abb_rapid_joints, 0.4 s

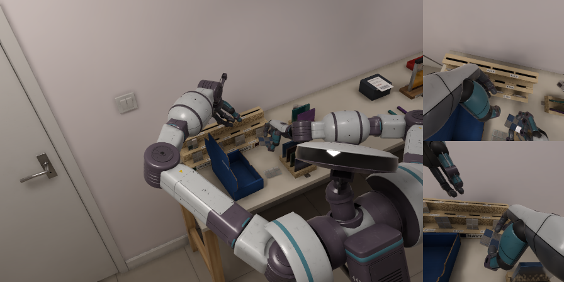R joints 100 54 -81 119 30 -63 102, 770 -124 98, 28 39 -88, 94 -30 16, 25, tips 25 27 134, 25 88 136, 9 55 82. L joints 132 28 -103 79 104 -67 90, 854 -8 220, -28 -62 -73, -72 -37 59, 33, tips 21 -31 153, 30 -85 155, 5 -84 154. Torso joints 419. Base. Camera -408 534 1361, 70 -23 -67, -41 -91 -11
T_ROB_R: MoveAbsJ [100.0,53.7,-81.2,118.9,29.8,-62.7,101.6], vmax, fine, tool0;
T_ROB_R: g_MoveTo 24.9;
T_ROB_R: Set_thumb [24.8,26.6,133.7];
T_ROB_R: Set_index [25.0,88.5,135.6];
T_ROB_R: Set_middle [9.0,55.2,82.0];
T_ROB_L: MoveAbsJ [132.3,28.4,-102.8,78.9,104.4,-66.5,90.4], vmax, fine, tool0;
T_ROB_L: g_MoveTo 32.7;
T_ROB_L: Set_thumb [20.9,-31.2,152.9];
T_ROB_L: Set_index [29.7,-84.8,155.0];
T_ROB_L: Set_middle [5.3,-83.7,154.3];
Set_torso [419.4];
Set_base [0.0,0.0,0.0];

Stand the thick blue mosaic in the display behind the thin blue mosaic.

T_ROB_R: MoveAbsJ [97.9,61.0,-76.0,120.4,21.5,-52.3,110.9], vmax, fine, tool0;
T_ROB_R: g_MoveTo 9.7;
T_ROB_R: Set_thumb [24.7,33.5,131.7];
T_ROB_R: Set_index [26.0,80.4,133.7];
T_ROB_R: Set_middle [9.0,55.8,79.7];
T_ROB_L: MoveAbsJ [130.2,26.3,-99.7,80.8,110.8,-63.4,106.2], vmax, fine, tool0;
T_ROB_L: g_MoveTo 32.6;
T_ROB_L: Set_thumb [20.9,-31.0,152.9];
T_ROB_L: Set_index [29.7,-84.4,155.1];
T_ROB_L: Set_middle [5.3,-82.9,154.3];
Set_base [-0.1,0.0,0.0];
